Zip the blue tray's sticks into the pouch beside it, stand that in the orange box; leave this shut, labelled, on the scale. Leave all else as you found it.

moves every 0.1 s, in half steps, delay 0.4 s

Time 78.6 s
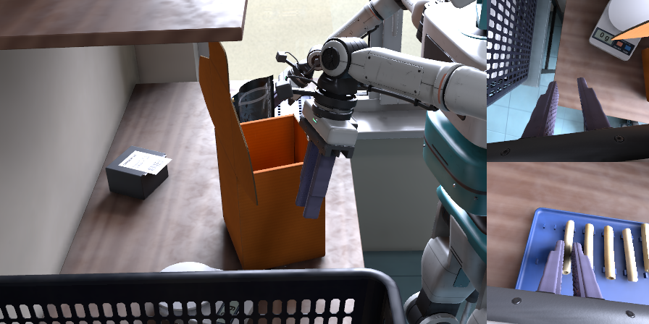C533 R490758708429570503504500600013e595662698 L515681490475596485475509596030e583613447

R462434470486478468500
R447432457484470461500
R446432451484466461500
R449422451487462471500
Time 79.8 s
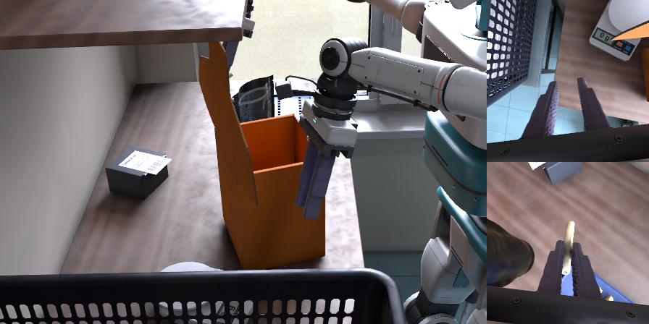C533 R468712690466587463451517585013e563652689 L514681490475596484475509596030e583614447

R544456450528482486500
R563474444534488473500
R580492442541494463500e495468489
R588502440545498461500e483462483
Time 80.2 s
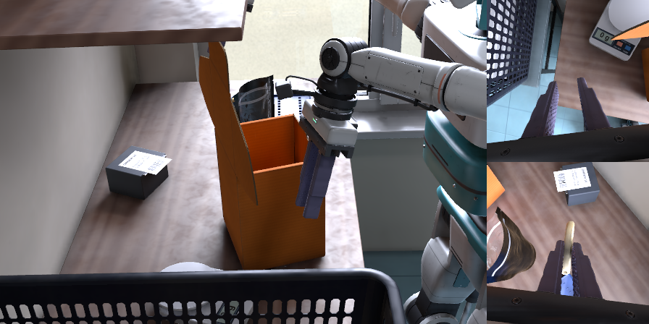C533 R468691682467587463428502570013e562646689 L514681491475596485475509596030e583614447

R587504445544500460500
R567504459534502467500
R542502473522502479500
R522502486
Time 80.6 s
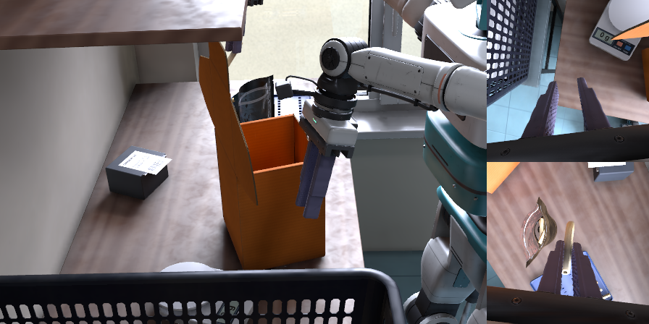C533 R483686669489599488423499564013e562641688 L515681490475596484475509596030e583614447

R508502496501500496500
hold
hold
hold
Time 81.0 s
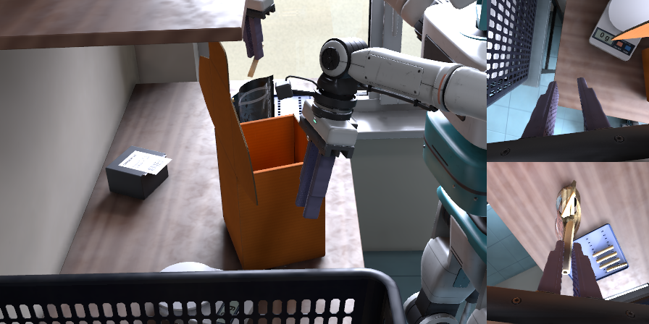C533 R495687661508599512424499565013e557635683 L514681490475596485475509596030e583614447

hold
R498510499
R497522498
R498542496
R496558495500502500500
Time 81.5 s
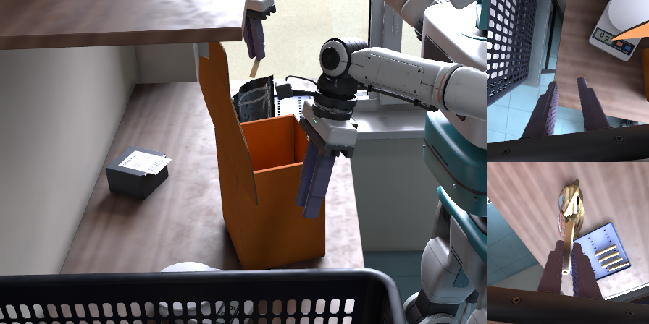C533 R496687661510599511424500565013e557635683 L515681490475596485475509596030e583614447

R496568495
R496572495500502500500
R498572496
R500572500499502502500e502512504
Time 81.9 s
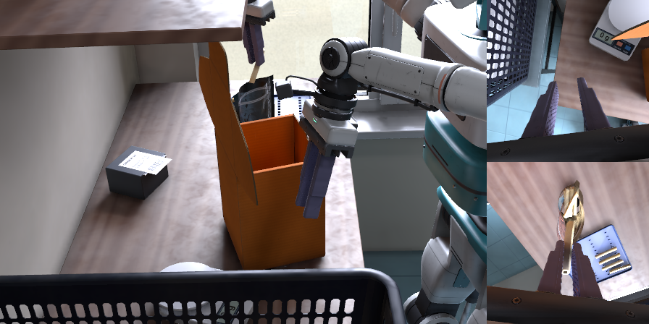C533 R495692660510599511424500565013e557636683 L515681490475596485475509596030e583614447

R500570503e502512504
R502564504
R506560505500500500500
R506554505
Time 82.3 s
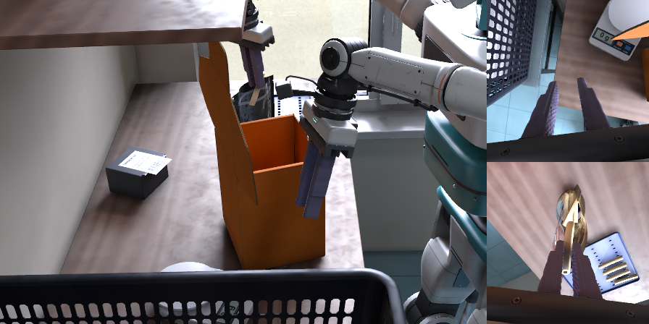C533 R495708659510599511425500566013e556641684 L515681490475596485475509596030e583614447

R504538505
R500522503500500500504
R500510500
hold
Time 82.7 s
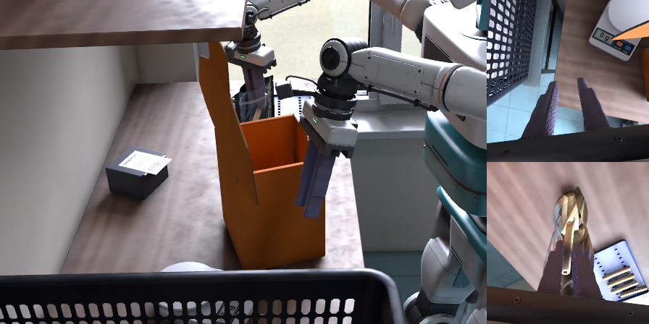C533 R496722660510599511425500566013e556644684 L515681491475596485475509596030e583614447

hold
hold
hold
R500498500
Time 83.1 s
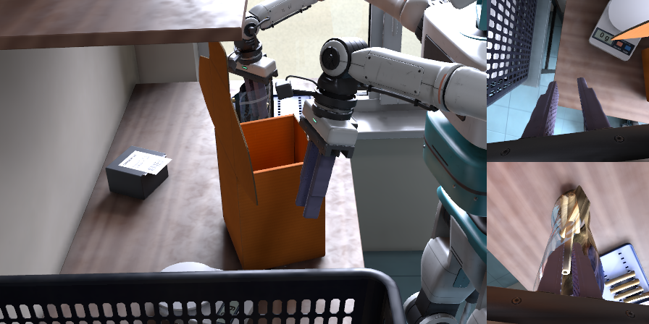C533 R496728661510599511425500566013e556646685 L515681491475596485475509596030e583614447

R498484499
R496464495
R493434493
R490406490
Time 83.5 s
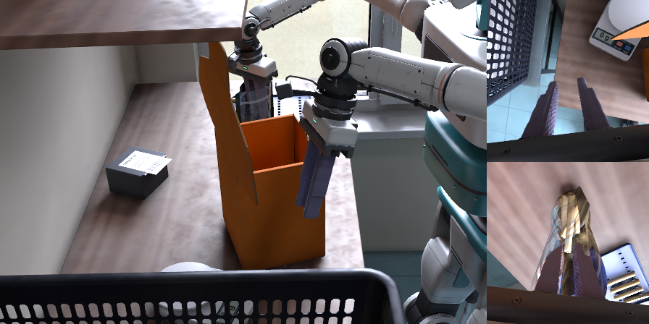C533 R496728661510599511425500566017e556646685 L515681491475596485475509596030e583614447

R489390487e494464488
R494388491500502500506e498462489
R519410519499508504500e528480513
R545438547499516512500e564510541
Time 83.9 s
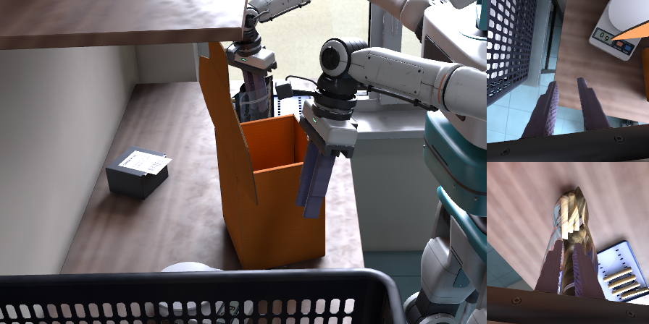C533 R495717660510599511425500566017e556643684 L515681491475596485475509596030e583614447

R555468567498520516500e580544553
R551492576498522520500e585564550
R537514579498522523500
R522532578498520526500
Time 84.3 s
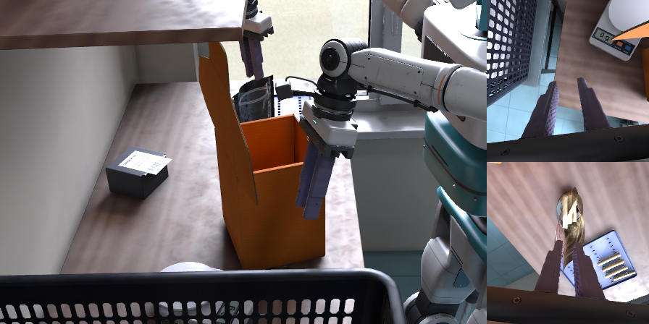C533 R495697660508599510427499568017e558638684 L514682490475596485475509596030e583614447

R505550578500518527500
R489564576500518530500
R475578576501516533500e572570500
R466590574501516536500e566564494
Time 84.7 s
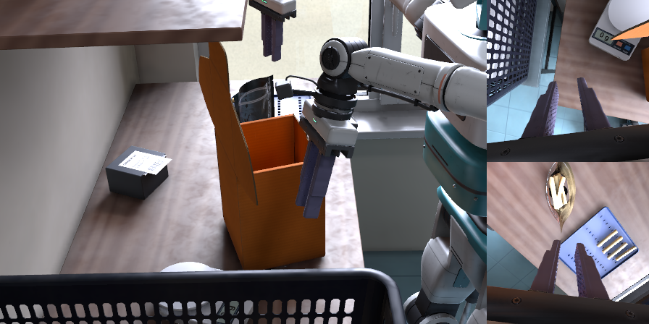C533 R507695678491599508442488580023e582656696 L515681490475596485475509596030e583614447

R461594571499516536500e560558489
R462592566494518535500e552552486
R463588557486522537500e543552482
R466586550477526535500e532554479
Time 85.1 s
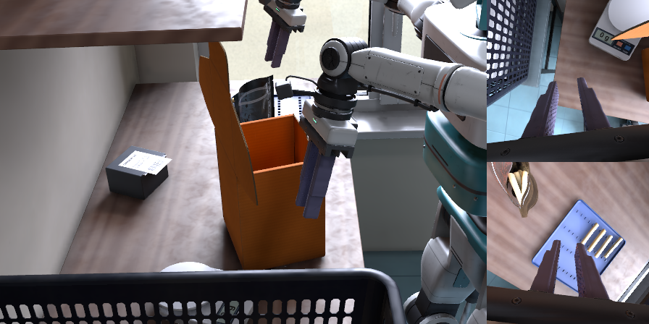C533 R504708693472595510455478587023e594667697 L515681490475596485475509596030e583614447

R469584542468528534500e520560475
R473578534464530533500
R480558525468526526500
R487538515477518518500
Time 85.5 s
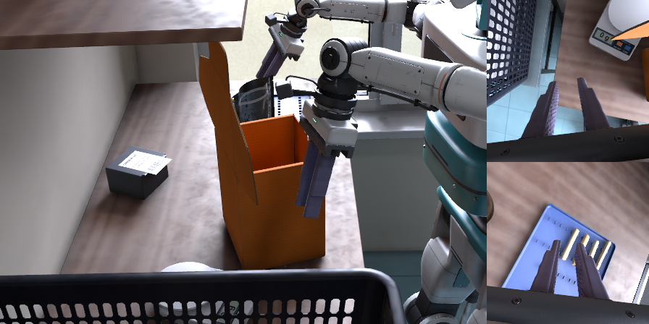C533 R496728708449585511475473593023e605679694 L515681491475596485475509596030e583614447

R491518509487508511500
hold
hold
hold
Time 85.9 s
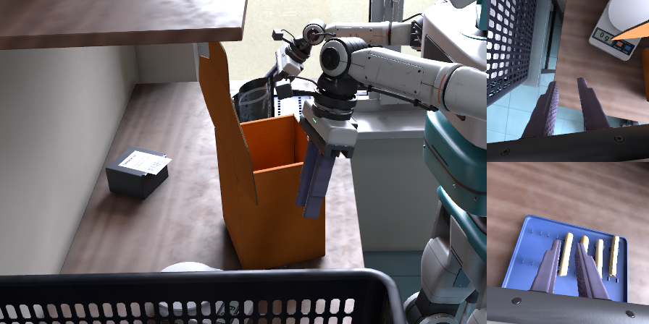C533 R491745715432573504500494600023e608691689 L515681491475596485475509596030e583614447

hold
R503516500
R503534500
R502542501e494518491
R502538501e493520490
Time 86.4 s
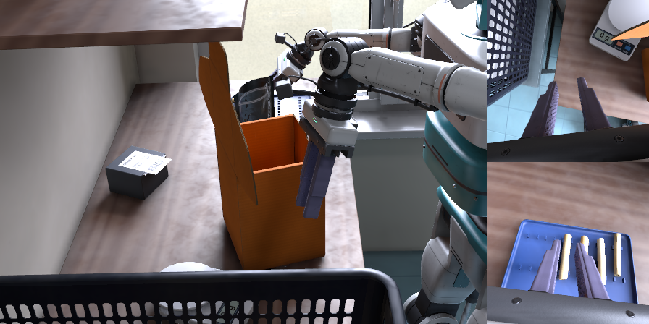C533 R490747716429570502503500600023e608694688 L515681490475596485475509596030e583614447

R501528498e494516491
R500518500500500500489e495506496
Re497502500
hold
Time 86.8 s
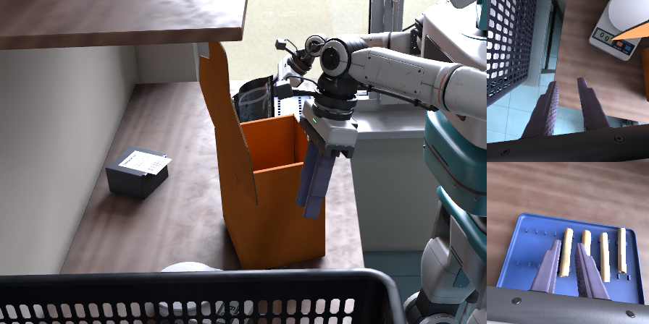C533 R490753716429570502503500600023e607696686 L515681491475596485475509596030e583614447

hold
R500496500
R501472498
R500444493500500497500
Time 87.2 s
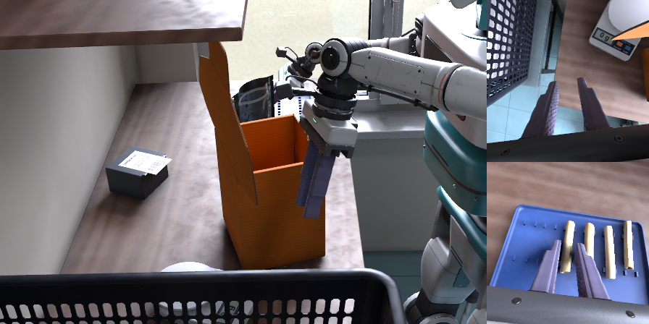C533 R490758716429570502503500600021e606698685 L515681491475596485475509596030e583614447

R502420474497496490500e505462521
R501404454493492485500e495456524
R503396438492490480500e484448525
R504396426493488475500e471444526
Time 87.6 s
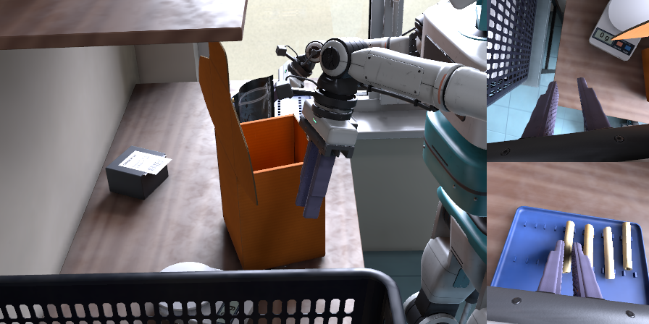C533 R490755716429570503503500600013e607697686 L514681491475596485475509596030e584614447

R504396424493486475500e460442525
R505396425493486475500e449440522
R505394432498486476500e444432519
R504392441506482478500e433426513
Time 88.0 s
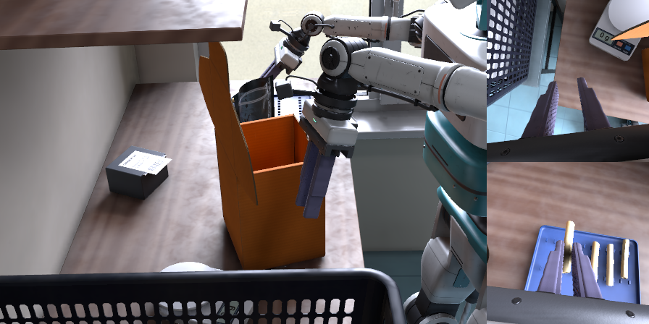C533 R491735707437577497499503600013e606687691 L515681491475596485475509596030e583614447

R503390455522476479500e431422507
R501392468536472481500
R500404473541468481500
R502424470539464477500
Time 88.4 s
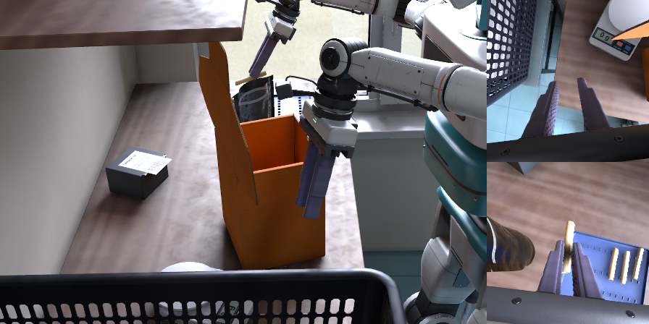C533 R492711691452587489490507599013e596673696 L515681491475596484475509596030e583614447

R507458453527460470500
R511488437515458462500
R514512426507458456500
R514522426503462455500
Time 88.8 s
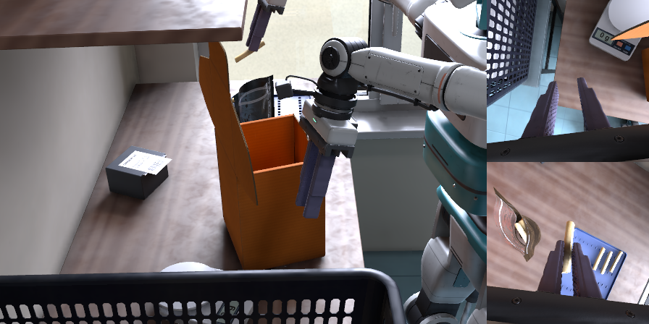C533 R492688683467595503469487594013e581655696 L515681491475596484475509596030e583614447

R511520444500472466500
R507514463501482478500e467476471
R505506484500492490500
R501500496
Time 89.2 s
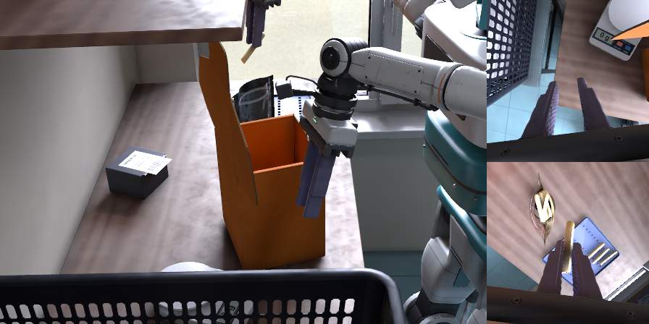C533 R494684670493599510437487577013e566638689 L515681491475596484475509596030e583614447

hold
hold
R498510499
R498522499
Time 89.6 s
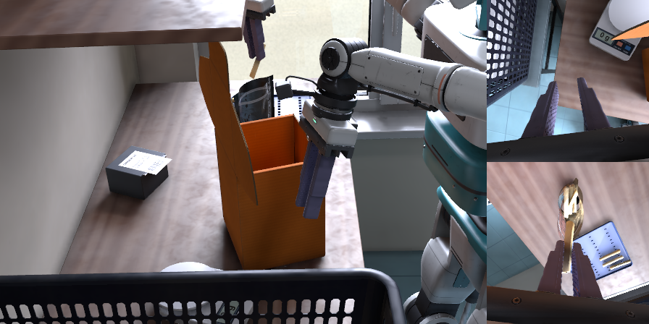C533 R496687661510599512425500566013e557632682 L515681490475596484475509596030e583614447

R497540498500502500500
R496558495
R495568494500502500500
R496572495
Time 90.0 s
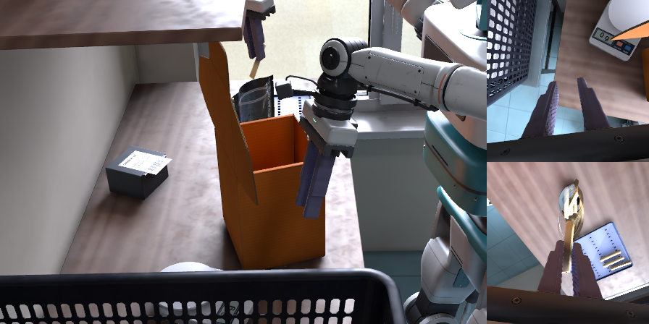C533 R496688661510599511425500566013e557633682 L515681490475596485475509596030e583614447

R497574498499502502500
R498572499
R502568501
R503566502
